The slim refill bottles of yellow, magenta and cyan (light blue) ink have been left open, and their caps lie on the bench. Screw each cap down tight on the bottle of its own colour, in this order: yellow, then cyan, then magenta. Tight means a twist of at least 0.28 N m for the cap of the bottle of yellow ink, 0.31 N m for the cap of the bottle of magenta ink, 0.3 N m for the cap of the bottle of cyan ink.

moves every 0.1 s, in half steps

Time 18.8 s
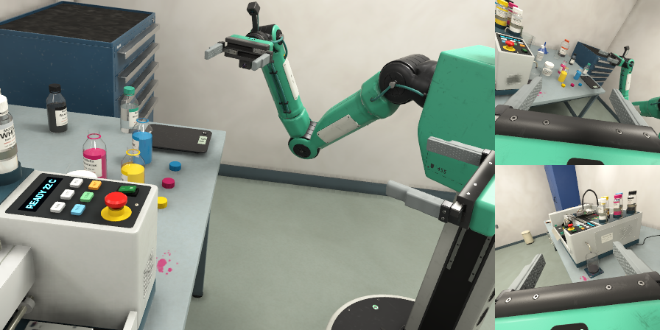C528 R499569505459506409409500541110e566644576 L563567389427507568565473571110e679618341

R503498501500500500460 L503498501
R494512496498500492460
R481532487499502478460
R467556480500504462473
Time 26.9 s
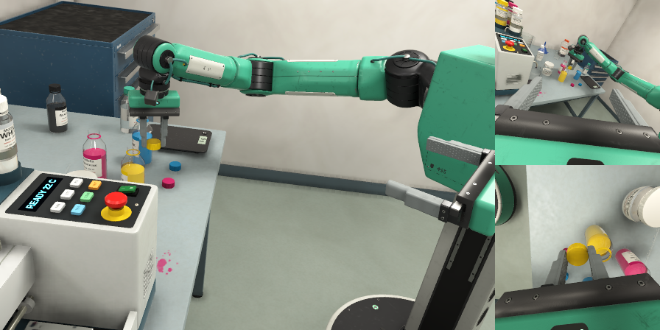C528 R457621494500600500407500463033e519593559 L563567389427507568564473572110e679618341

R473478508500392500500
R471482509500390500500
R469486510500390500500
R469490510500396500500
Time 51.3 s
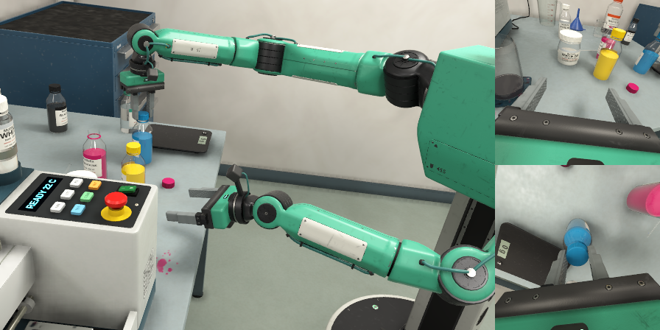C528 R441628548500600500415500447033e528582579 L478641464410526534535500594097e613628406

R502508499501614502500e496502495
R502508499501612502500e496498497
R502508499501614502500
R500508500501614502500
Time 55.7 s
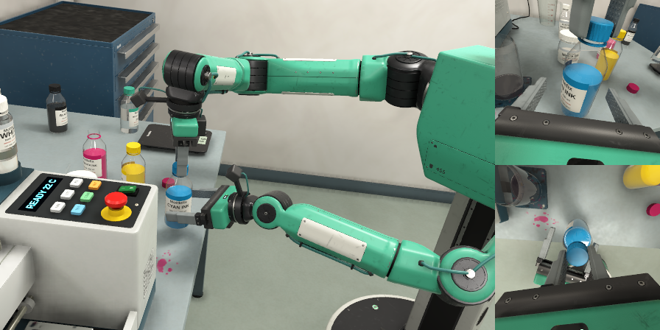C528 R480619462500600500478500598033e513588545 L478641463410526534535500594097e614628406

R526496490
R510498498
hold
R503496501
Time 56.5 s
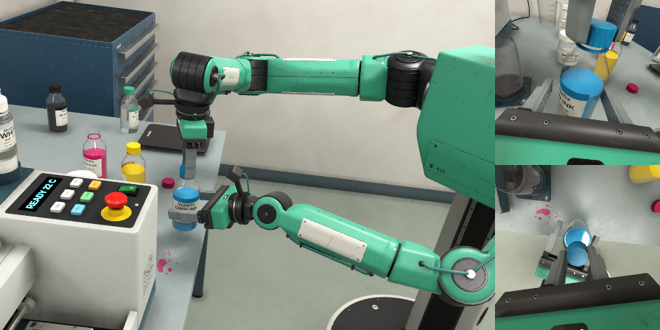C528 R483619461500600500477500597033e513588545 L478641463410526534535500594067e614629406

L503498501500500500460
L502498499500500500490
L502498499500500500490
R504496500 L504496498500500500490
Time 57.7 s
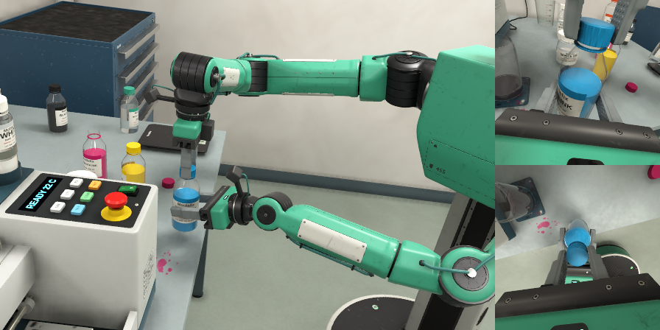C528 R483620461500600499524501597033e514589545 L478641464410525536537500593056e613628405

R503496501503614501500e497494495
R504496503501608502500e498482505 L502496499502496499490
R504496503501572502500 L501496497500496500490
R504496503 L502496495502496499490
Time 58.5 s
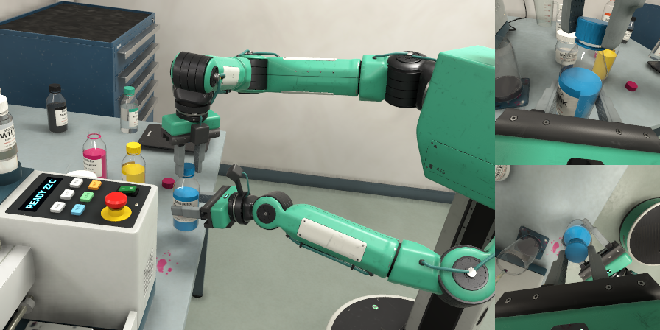C528 R483619461500600500582500558033e513587545 L478641464410526536537502593055e613627404

L499498494504496498540
L499498494504496498540
R502496499 L503496501503496501520
hold
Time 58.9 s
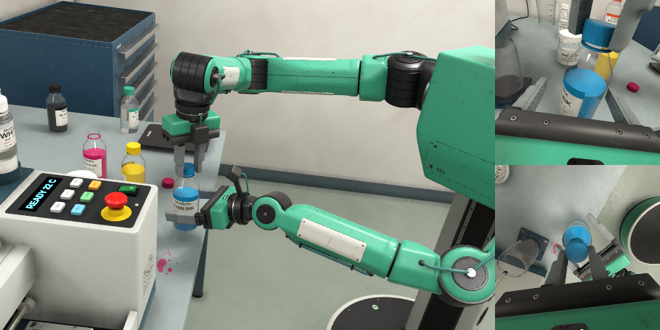C528 R483620461500600500582500557033e513587546 L478641463410526534536501593095e613628405

hold
L503496501502500499500
R493496503
R475496512
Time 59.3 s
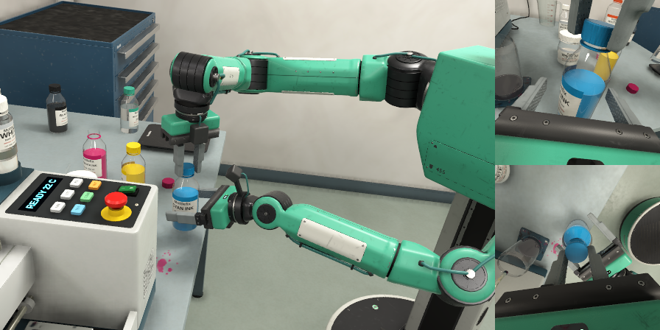C528 R482620461500600500582500557033e513587546 L478641464410526534535500594096e613628406

R459496526500508500500
R451496536500520500500
R451494552501528502500
R457494564501534502500
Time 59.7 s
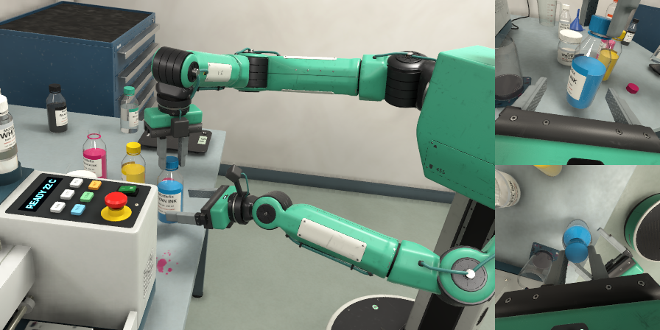C528 R472620468500600500589500546033e514586549 L478641464410526534535500594096e613628406

R469496576501536502500
R481496582500536500500
R488494583500536500500
R493496583500536500500
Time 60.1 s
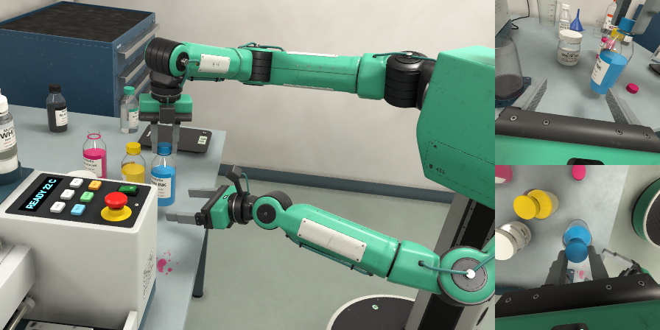C528 R466620485500600500598500521033e518584560 L478641464410526534535500594096e614629406

R493496583500536500500
R493494585500536500500
R491494584502536499500
R488496583503536501500
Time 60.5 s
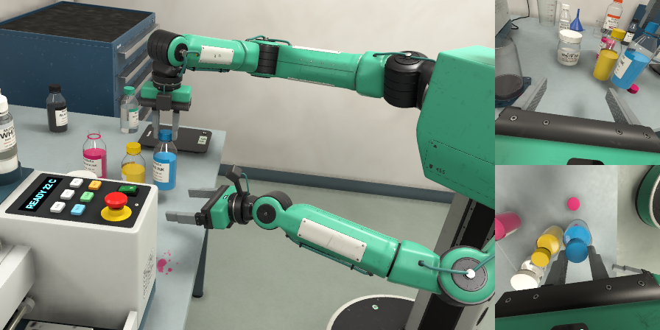C528 R464619503500600500600500494033e524582572 L478641464410526534535500594096e614628406

R483496581501536502500
R476496580500536500500
R469494576500536500500
R464496574501538502500
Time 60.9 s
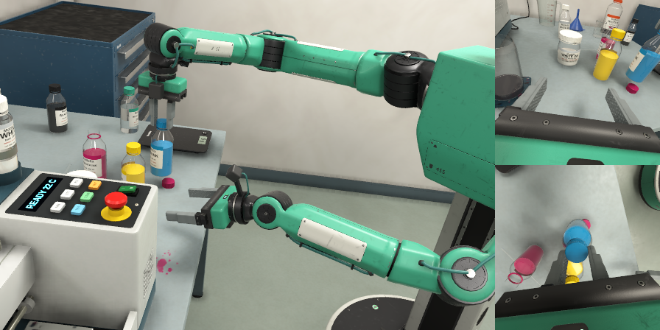C528 R458619520500600500595500468033e528579580 L478641464410526534535500594096e614628406

R461496571501538502500
R459496572500536500500
R458494570500536500500
R457494569501536502500
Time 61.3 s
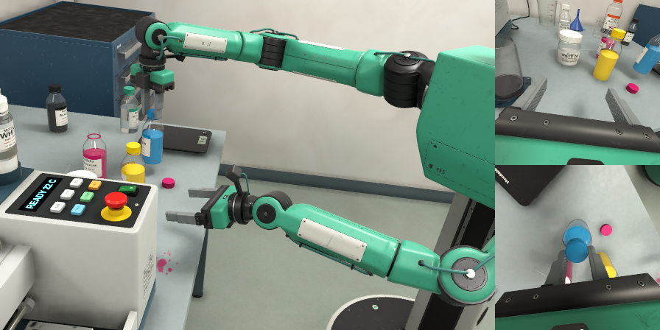C528 R449620536501600500582499443033e529578581 L478641464410526534535500594096e614628406

R460502565501530502500
R466514556503520501500
R477524541503510501500
R491530519
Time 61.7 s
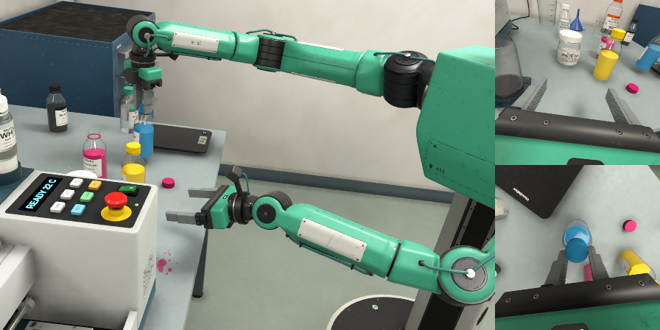C528 R441623548500600500572500431033e528579579 L478641464410526534535500594096e614628406

R501528506
R503518501
R504508498
R504500498
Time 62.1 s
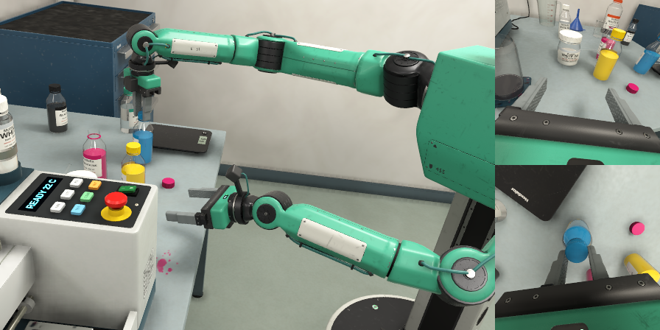C528 R440628549500600501572501431033e528580580 L478641464410526534535500594096e614628406

hold
hold
R504498498498500501519
hold
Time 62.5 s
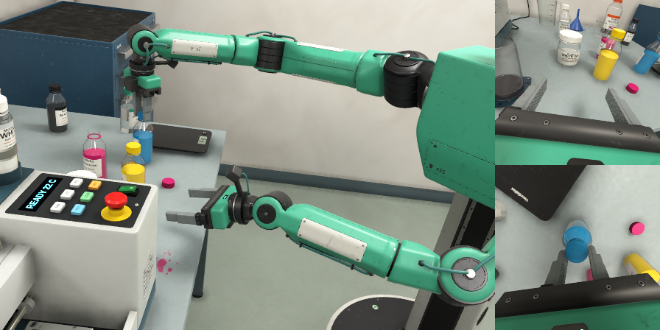C528 R440628548500600500572501431043e528580580 L478641464410526534535500594096e614628406

hold
R503498501
R503488501500494500500
R503472501500480500500
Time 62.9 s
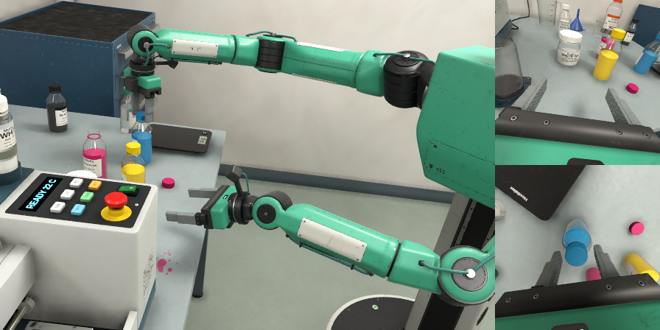C528 R440628548500600500573500432052e528580580 L478641464410526534535500594096e614628406

R509462491500458500500e496490495
R519466475500436500500
R531476463499418498500
R539488455499410498500
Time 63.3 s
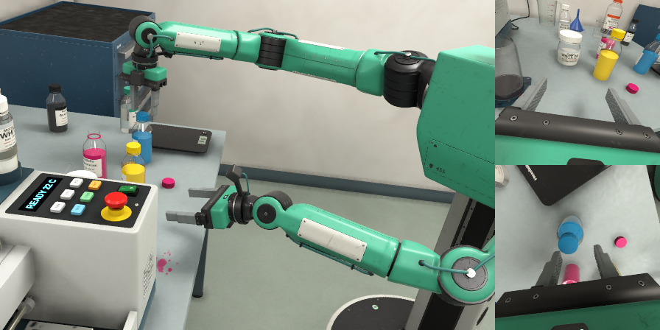C528 R444622544500600500595500469052e529578581 L478641464410526534535500594096e614628406

R540496453500406500500
R541500450500406500500
R541506450500406500500
R540514453499406498500
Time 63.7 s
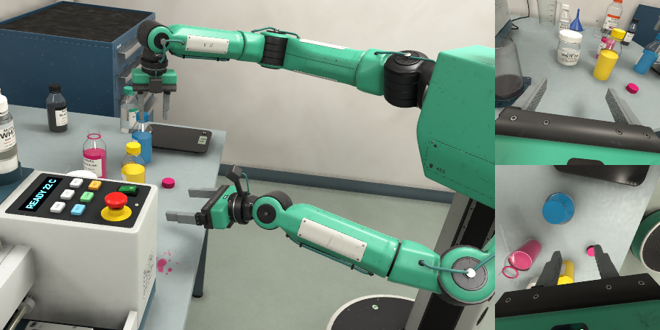C528 R452622534499600500593500537052e530578583 L478641464410526534535500594096e614628406

R537522456499406498500
R534530460499406498500
R531538463500404500500
R529544469500406500500
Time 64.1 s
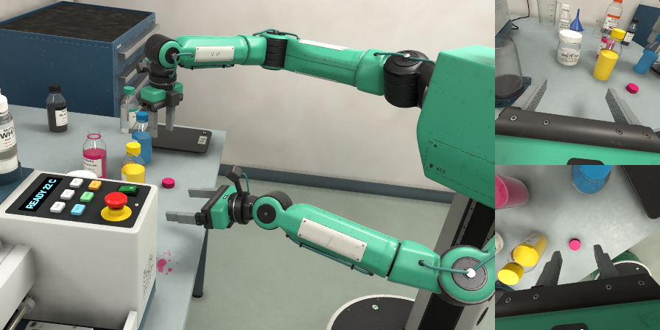C528 R459629525500600501547499588052e531579583 L478641464410526534535500594096e614628406

R526544470497410499500
R523542474497414499500
R520538477500428500500
R517530481500450500500
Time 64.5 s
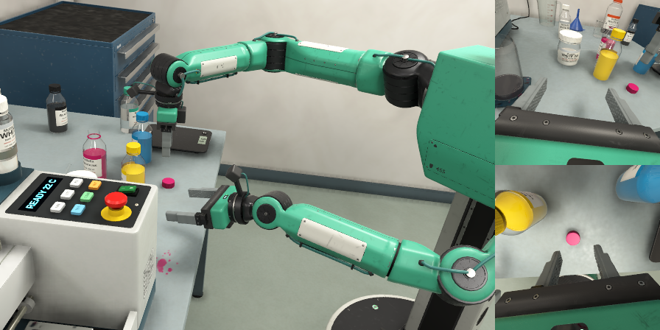C528 R463639519500600500488500599052e531580583 L478641464410526534535500594096e614628406

R513520485500472500500
hold
hold
hold
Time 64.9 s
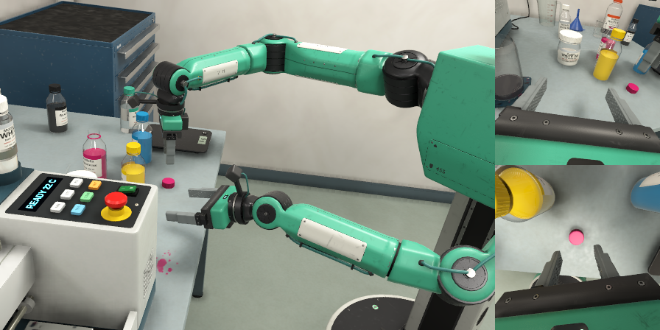C528 R465642517500600500475500597052e531581583 L478641464410526534535500594096e614628406

R504518498
R504542498e494506492
R504562498e493508490
R503564496
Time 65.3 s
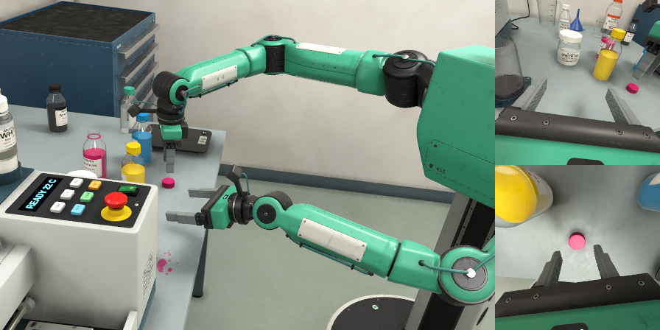C528 R465649517500600500475500597052e530582582 L478641464410526534535500594096e614628406

R504560498
R503548501
R503530501
R503518501
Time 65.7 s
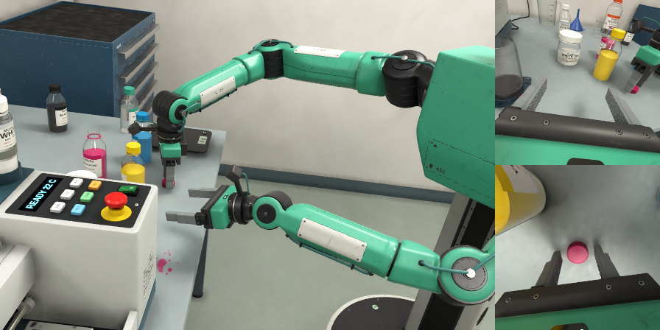C528 R465661517500600500476500597052e529584581 L478641464410526534535500594096e614628406

R502506499
hold
hold
hold
R503496501500498500460
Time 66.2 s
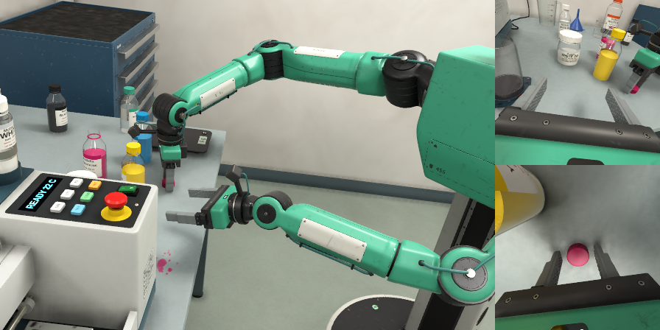C528 R465662517500600500476500597052e529585580 L478641464410526534535500594096e614628406

R503496501500498500460
R502498499500500500460
R502498499500500500467
hold
hold
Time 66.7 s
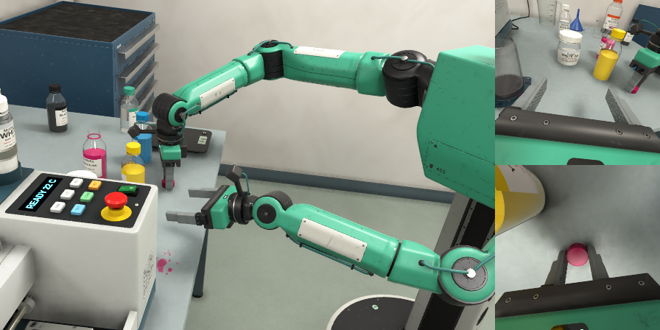C528 R465662517500600500475500597033e529585580 L478641464410526534535500594096e614628406

hold
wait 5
Re496492495
hold
R502482499
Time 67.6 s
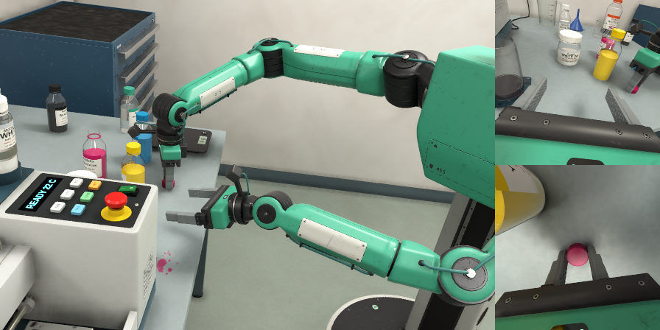C528 R465662517500600500475500597033e529583580 L478641464410526534535500594096e614628406

R500462500
R493440499500480500500
R484426499500450500500
R475418498500424500500
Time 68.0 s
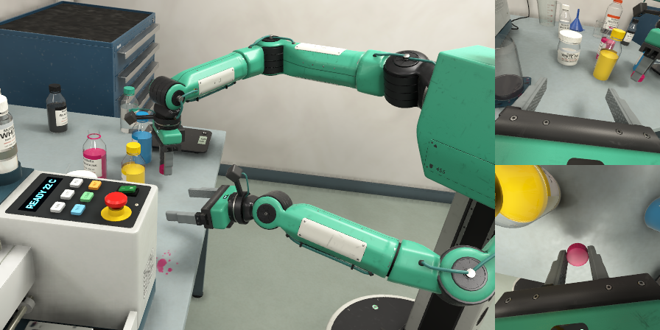C528 R462649517500600500452500588033e529582580 L478641464410526534535500594096e614628406

R471414498500406500500e489488485
R468416497500398500500e483488477
R463418497500398500500
R454424497500396500500
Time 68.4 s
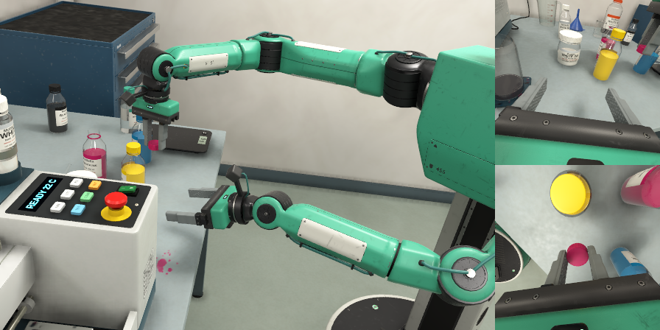C528 R454631516500600500405500533033e526579577 L478641464410526534535500594096e614628406

R444432498500396500500
R435446497500398500500
R426456497500396500500
R421468497500398500500
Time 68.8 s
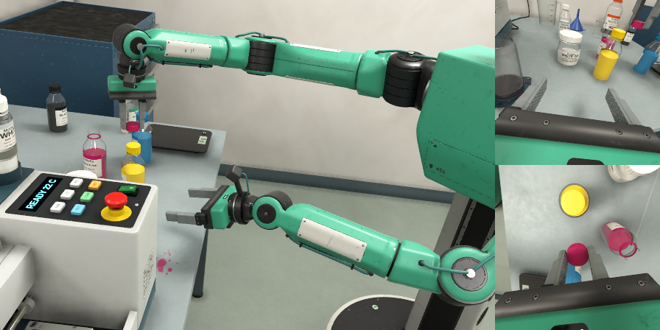C528 R439621516501600499409500458033e519579565 L478641464410526534535500594096e614628406

R420476495501400502500
R425484495501406502500
R428490496501414502500
R442494499501428502500
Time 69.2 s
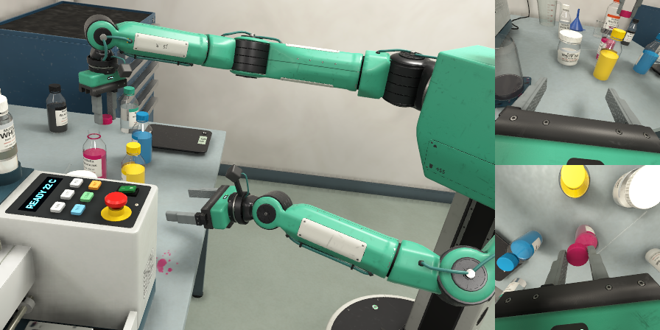C528 R422619515501600499453499411033e512575544 L478641463410526534535500594096e614628406

R462494498502450504500
R476496500504466503500
R486498502503474501500e494468379
R498496501501484502500e499472403
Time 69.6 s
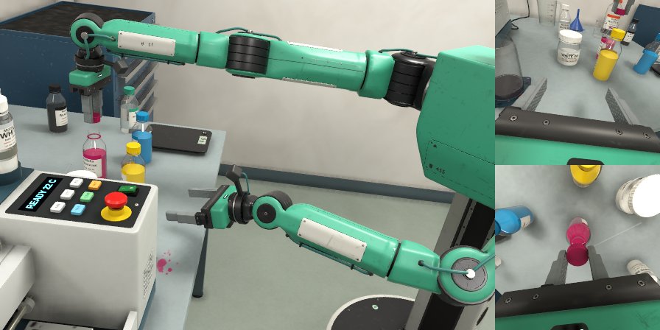C528 R416618515501600500477500403033e510569523 L478641464410526534535500594096e614629406

hold
hold
hold
hold
